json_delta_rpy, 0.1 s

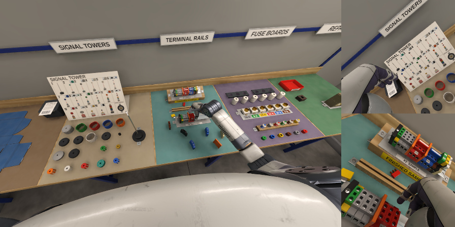R 540 -231 64, 0 9 -100, 100 2 0, 40, tips 15 9 124, 15 84 126, 6 43 73, -10 42 63, -22 39 57. L 378 506 522, 0 0 -100, -100 0 0, 96, tips 15 12 123, 21 -106 124, 4 -106 125, -13 -107 122, -28 -104 102. Base. Head -9 54. Camera 122 -11 703, 58 -9 -81, -15 -99 0

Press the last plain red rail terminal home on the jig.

{"right": {"position": {"x": 8.4, "y": 0.0, "z": 9.8}, "rotation": {"roll": 1.6, "pitch": -1.0, "yaw": 0.0}, "little": {"little_x": 0.2, "little_y": -0.1, "little_z": 0.9}}}
